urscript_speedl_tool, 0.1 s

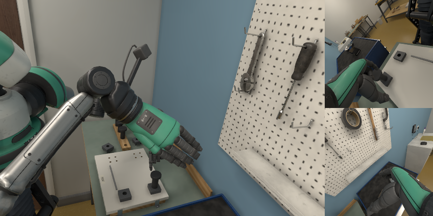R 62 277 430, 40 67 63, 77 13 -63, 96, tips 15 -12 123, 21 106 124, 4 106 125, -13 107 122, -28 104 102. L 28 717 862, 1 100 0, 7 0 100, 54, tips 15 0 125, 15 -94 125, 7 -44 74, -10 -40 66, -21 -39 60. Base. Camera 852, 5 44 90, 99 -11 0

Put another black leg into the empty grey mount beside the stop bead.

speedl(in_tool([0.000, 0.000, 0.000, 0.00, 0.00, 0.00]), a=5) # right
rq_move(0) # right
set_thumb([0.000, 0.000, 0.000]) # right
set_index([0.000, 0.000, 0.000]) # right
set_middle([0.000, 0.000, 0.000]) # right
set_ring([0.000, 0.000, 0.000]) # right
set_little([0.000, 0.000, 0.000]) # right
speedl(in_tool([0.087, 0.228, 0.006, -0.01, 0.01, -1.32]), a=5) # left
rq_move(111) # left
set_thumb([0.000, 0.000, 0.000]) # left
set_index([0.000, 0.000, 0.000]) # left
set_middle([0.000, 0.000, 0.000]) # left
set_ring([0.000, 0.000, 0.000]) # left
set_little([0.000, 0.000, 0.000]) # left
set_base([0.000, 0.000, 0.00])
